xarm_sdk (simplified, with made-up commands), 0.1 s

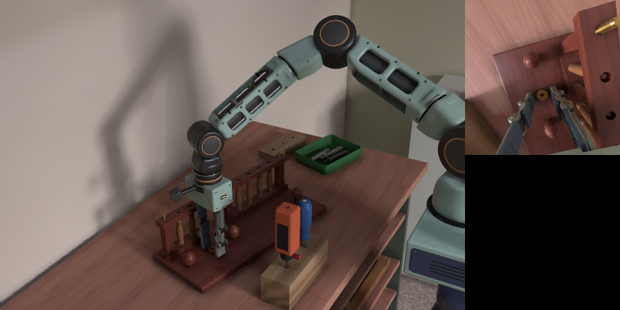R 550 172 46, 0 0 -100, 97 -24 0, 37. Base. Camera -139 1143 938, 47 -74 -48, -85 -52 -4
arm.set_servo_cartesian([550.3, 171.5, 46.0, -180.0, 0.1, 76.0])
arm.set_gripper_position(226)
base.move(0.0, 0.0, 0.0)

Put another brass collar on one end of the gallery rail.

arm.set_servo_cartesian([550.4, 171.8, 45.7, -180.0, 0.1, 76.0])
arm.set_gripper_position(78)
base.move(-0.1, -0.1, 0.0)
